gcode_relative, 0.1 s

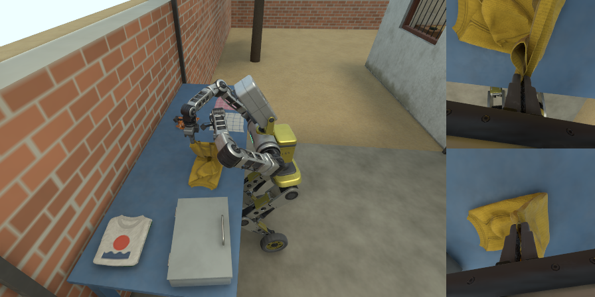R 448 -42 199, -1 -5 -100, -24 -97 5, 4. L 295 1 199, -3 -10 -100, -24 -96 10, 3. Base. Camera 376 1002 1013, -8 -76 -65, -99 11 -1

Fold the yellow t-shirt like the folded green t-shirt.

T1 G91 G1 X2.3 Y9.9 Z-4.1 A-0.5 B0.0 C0.0 S0.0
T2 G91 G1 X2.4 Y10.0 Z-4.9 A-0.9 B0.3 C0.3 S0.0
